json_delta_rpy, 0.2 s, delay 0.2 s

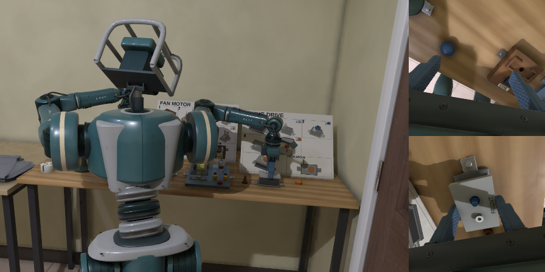R 188 -566 873, 0 1 -100, -94 35 1, 57. L 411 0 965, 0 0 -100, 0 -100 0, 110. Base. Camera -1050 118 1390, 92 -29 -26, -29 -96 5

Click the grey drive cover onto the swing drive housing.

{"right": {"position": {"x": -0.1, "y": 0.0, "z": -0.6}, "grip": 0.43}}
